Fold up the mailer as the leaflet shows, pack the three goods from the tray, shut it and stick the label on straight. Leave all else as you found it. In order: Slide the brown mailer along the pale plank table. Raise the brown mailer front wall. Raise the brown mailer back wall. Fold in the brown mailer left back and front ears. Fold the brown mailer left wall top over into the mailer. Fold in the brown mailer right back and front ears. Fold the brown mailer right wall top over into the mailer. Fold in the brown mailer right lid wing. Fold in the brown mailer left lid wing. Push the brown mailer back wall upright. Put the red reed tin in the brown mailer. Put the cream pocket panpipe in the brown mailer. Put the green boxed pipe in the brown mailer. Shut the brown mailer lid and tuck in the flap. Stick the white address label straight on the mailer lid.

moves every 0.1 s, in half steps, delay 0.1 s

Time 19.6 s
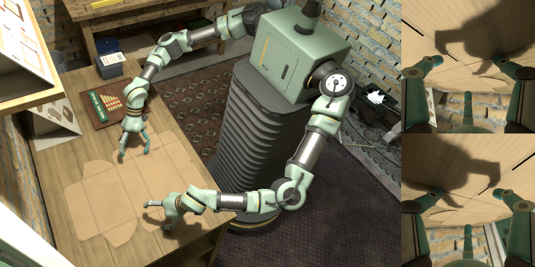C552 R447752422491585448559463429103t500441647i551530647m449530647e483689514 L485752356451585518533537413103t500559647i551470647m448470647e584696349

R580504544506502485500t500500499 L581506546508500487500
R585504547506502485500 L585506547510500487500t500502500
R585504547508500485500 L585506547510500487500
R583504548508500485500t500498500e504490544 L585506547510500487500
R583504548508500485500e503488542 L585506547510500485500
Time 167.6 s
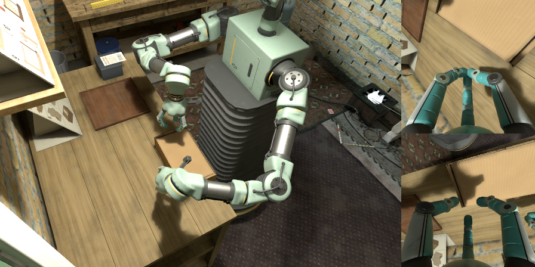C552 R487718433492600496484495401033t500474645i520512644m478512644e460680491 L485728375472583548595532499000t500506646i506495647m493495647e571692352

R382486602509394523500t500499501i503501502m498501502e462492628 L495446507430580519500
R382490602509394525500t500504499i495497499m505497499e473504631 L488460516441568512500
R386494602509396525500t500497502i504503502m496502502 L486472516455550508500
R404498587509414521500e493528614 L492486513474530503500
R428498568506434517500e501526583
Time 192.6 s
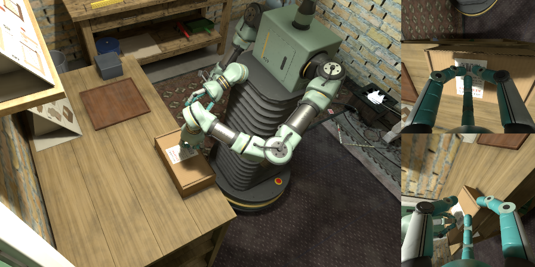C552 R507720456423547457541588523049t500465647i527516647m472516647e537747526 L509730417496598520586514450030t500527649i519489648m482489648e575685380

Rt500479500i520512500m479512500 L546420405t500523497i525486498m474485498
Rt500487499 L552440388
L549460395e567472457
L536480423m497499499e549488471
L521492459
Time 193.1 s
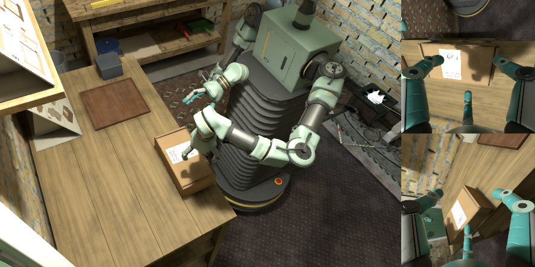C552 R507720456423547457541588523103t500440646i551529647m448530647e537747526 L518716397496598521586514450102t500560646i551471647m449470647e586674371

hold
hold
L500500502
hold
hold
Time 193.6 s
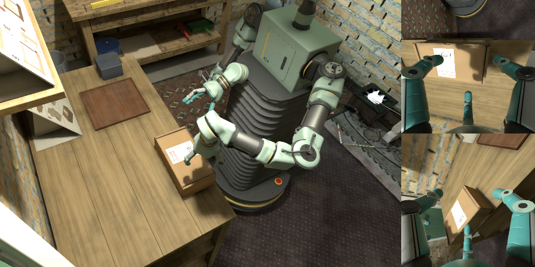C552 R507720457423547457541588523103t500440646i551530647m448530647e537747526 L520715393496598521586514450103t500560646i552471647m448470647e589674369

hold
hold
hold
hold
hold
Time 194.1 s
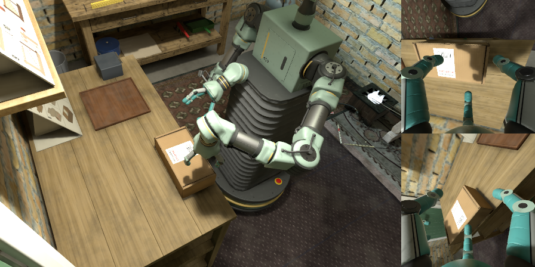C552 R507720456423547457541588523103t500440646i551530647m448530647e537747526 L520715393496598520586514450103t500560646i552471647m448470647e589674369

done
